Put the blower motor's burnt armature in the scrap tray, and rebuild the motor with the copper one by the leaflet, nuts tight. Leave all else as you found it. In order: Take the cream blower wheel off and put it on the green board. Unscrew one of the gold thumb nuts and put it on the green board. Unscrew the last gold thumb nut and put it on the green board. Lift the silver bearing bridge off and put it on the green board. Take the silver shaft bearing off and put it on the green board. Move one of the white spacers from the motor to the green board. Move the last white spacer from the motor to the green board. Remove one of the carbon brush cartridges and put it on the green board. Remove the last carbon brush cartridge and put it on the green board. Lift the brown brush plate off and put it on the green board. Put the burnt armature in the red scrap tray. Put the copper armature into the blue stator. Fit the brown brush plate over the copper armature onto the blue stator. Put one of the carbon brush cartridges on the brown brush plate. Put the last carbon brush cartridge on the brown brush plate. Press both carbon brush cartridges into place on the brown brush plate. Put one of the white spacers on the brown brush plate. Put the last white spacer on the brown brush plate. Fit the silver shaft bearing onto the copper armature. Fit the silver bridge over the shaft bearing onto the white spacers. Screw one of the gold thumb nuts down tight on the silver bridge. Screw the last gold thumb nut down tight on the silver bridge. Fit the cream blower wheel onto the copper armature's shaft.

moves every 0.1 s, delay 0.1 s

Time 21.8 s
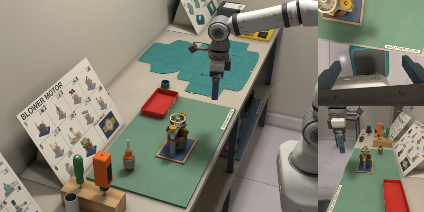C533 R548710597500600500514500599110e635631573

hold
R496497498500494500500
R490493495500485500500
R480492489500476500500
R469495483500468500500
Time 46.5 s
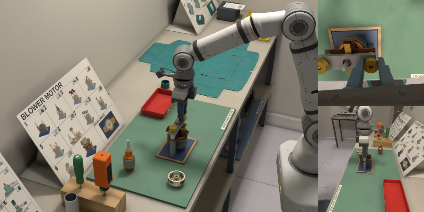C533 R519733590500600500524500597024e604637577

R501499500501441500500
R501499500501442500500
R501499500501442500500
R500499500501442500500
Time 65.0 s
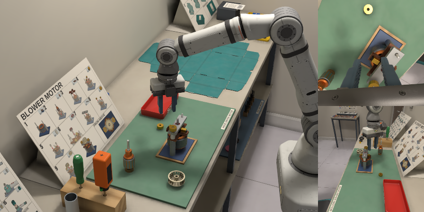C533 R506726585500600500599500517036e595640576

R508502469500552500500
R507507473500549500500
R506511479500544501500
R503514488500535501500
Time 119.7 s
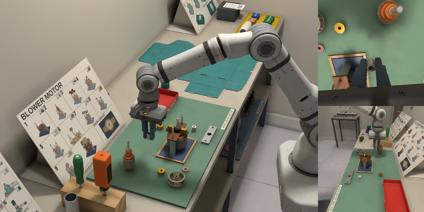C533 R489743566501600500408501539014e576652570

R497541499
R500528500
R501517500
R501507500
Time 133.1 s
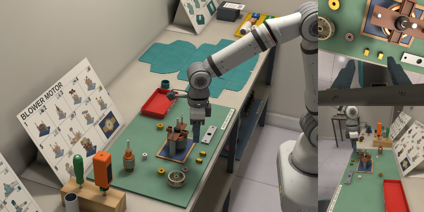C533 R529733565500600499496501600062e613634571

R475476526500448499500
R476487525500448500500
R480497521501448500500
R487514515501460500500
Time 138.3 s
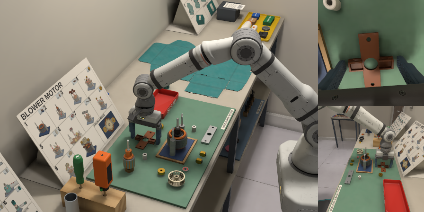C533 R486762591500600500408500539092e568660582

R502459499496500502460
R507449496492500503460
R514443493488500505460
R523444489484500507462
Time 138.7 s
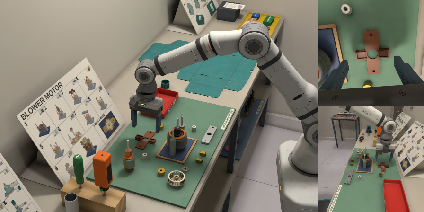C533 R487746591497600494408500539078e575653582

R532448485479500509500
R539458482475500510500
R543469481473500511500
R540483482473499511500
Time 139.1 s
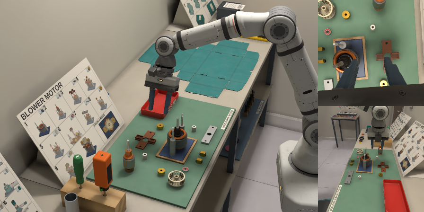C533 R500724584485593465408500539042e595641583

R532495485475499510500
R520508490482500507500
R509519495491500503500
R503520498
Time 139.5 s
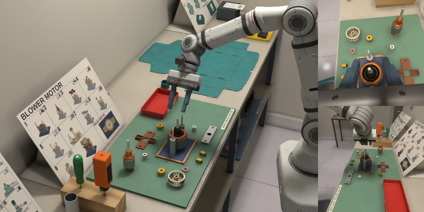C533 R514720578473572437408499539040e607636585

R500511500
hold
hold
R500510500
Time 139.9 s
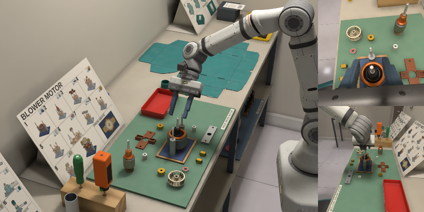C533 R514726578473571435408500539040e605637586

R500521500
R500530500
R500533500
R500527500
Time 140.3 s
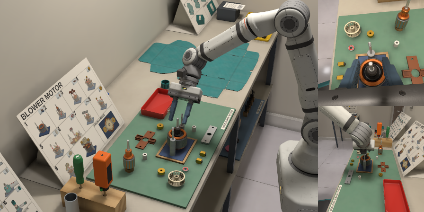C533 R514733578473571435408500539040e601639587

R500518500
R500508500
hold
hold
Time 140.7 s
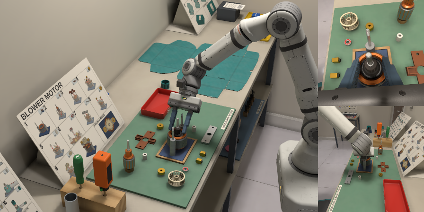C533 R514742578473571435408500539040e597641589

R501500500500500500460
hold
hold
hold
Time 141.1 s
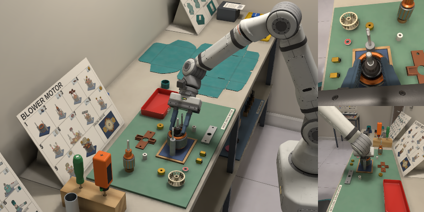C533 R514742578473571435408500539026e597641589

hold
hold
hold
hold
R500489500
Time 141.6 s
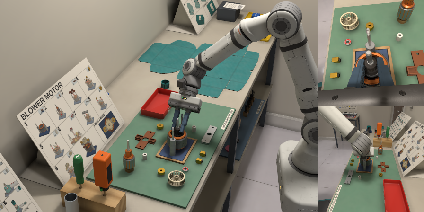C533 R514742578473571435408500539021e597641589

R499475500
R500459500
R500448500
R500440500
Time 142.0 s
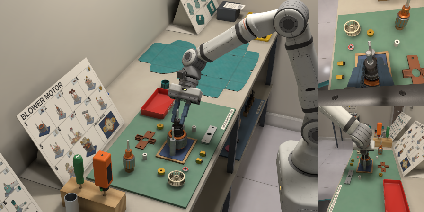C533 R514727578473571435408500539021e604638586

R500439502501500500500
R498451512510500496500
R495467524520500492500
R491481534525500490500
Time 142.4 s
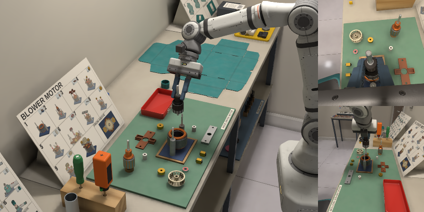C533 R514707582476579443408500539021e611635583

R490490541526500489500
R489497546526500489500
R488502548526500489500
R488506549526500489500
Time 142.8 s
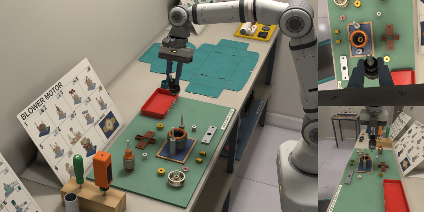C533 R510704599491597478408500538021e604637583

R488510550526500489500
R488515550526499490500
R488520549526499489500
R488527549526500489500
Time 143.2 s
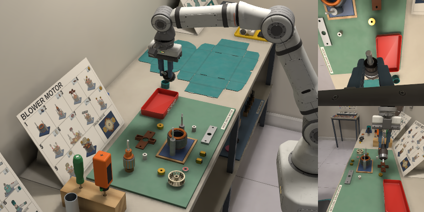C533 R504710623509597521408500538021e588645586

R489534546526500489500
R491542540525499490500
R492547533522499491500
R495549524518499492500
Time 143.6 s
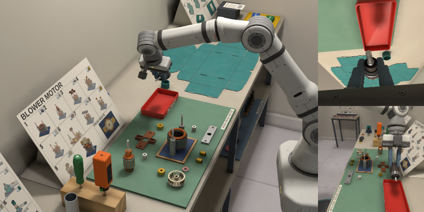C533 R500724639521584550408500538021e577652588

R497546516514499494500
R499538508509500496500
R500528503506500497500
R501515501
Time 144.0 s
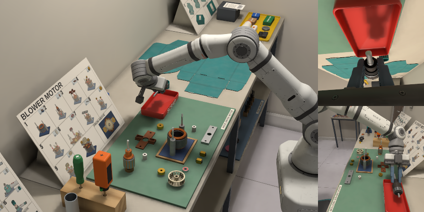C533 R498742646527572564408500539021e567662589

hold
R501499500
hold
R500501500
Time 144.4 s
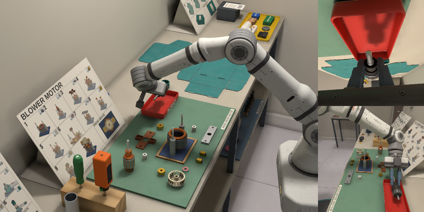C533 R498745646527571565408500538021e565664589

R500507500
R500515501
R500523501
R500526501
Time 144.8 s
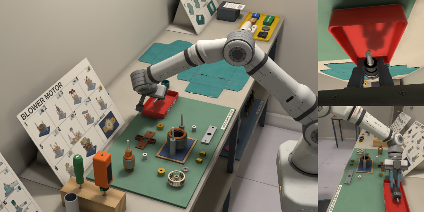C533 R498750646527571565408500538021e564665590

R500521500501501500500
R500512500
R500504500
hold
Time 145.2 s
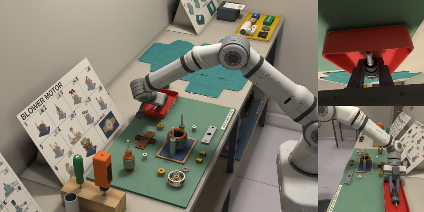C533 R498757646528570565408500539021e561669591

hold
R500501500
R500501500499499500513
hold
hold
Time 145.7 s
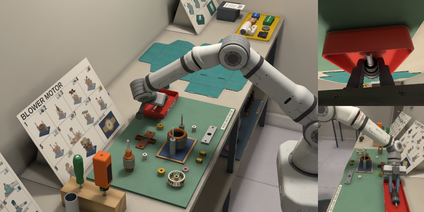C533 R498758646527571565408500539032e561669590

hold
R501498500
R500492500
R500485500
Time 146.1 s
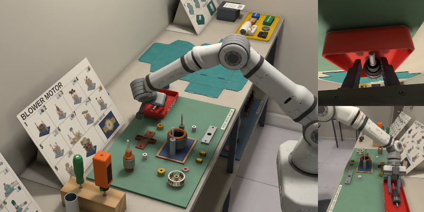C533 R498757646527571565408500538034e561669590

R500477500
R500470498499501500504
R497466486495501502500
R492466471491500504500
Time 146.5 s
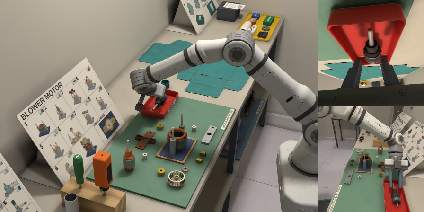C533 R498747645527572564408500539036e564665590

R489469458489500505500
R487474450489500505500
R486479446489500505500
R485482445489500505500
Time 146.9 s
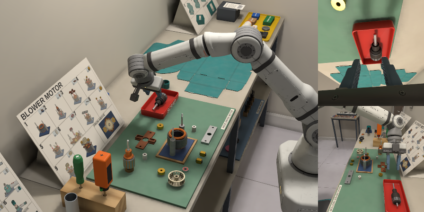C533 R492733623521584550408499539038e569658582

R485484444489500504500
R485485444489500504500
R485487443489501504500
R485489443489501505500
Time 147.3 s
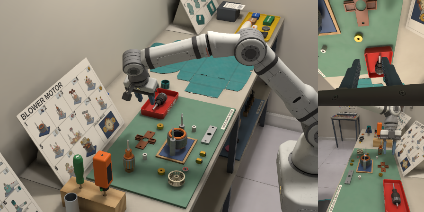C533 R486726599515592536408500539038e569658575

R484491442489500505500
R484491442489500505500
R484494442488500505500
R484497442488500505500
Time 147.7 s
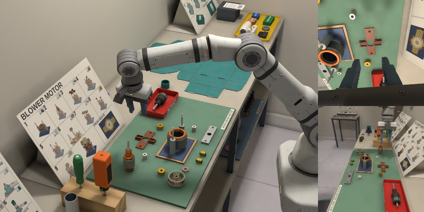C533 R479723574508598520408500539038e567659568

R485501446488500505500
R487506451488501505500
R490511465490501504500
R493514478492500503500
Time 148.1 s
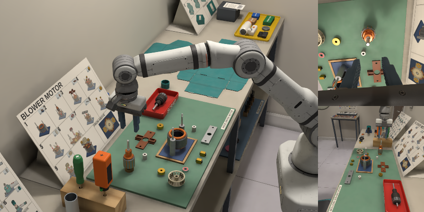C533 R474724553502600504408500540038e565662563

R497511490495500502500
hold
hold
hold
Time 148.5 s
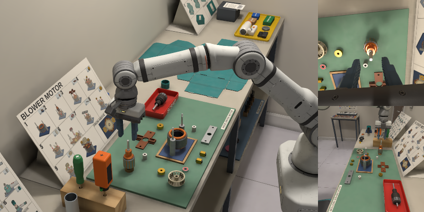C533 R473727550500600500408500540038e565662563

R500507500
R500515500
R500523500
R500527500
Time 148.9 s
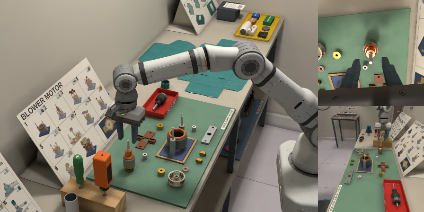C533 R473732551500600500408500540038e565662563

R501528500
R500527499
R500521499
R500513500
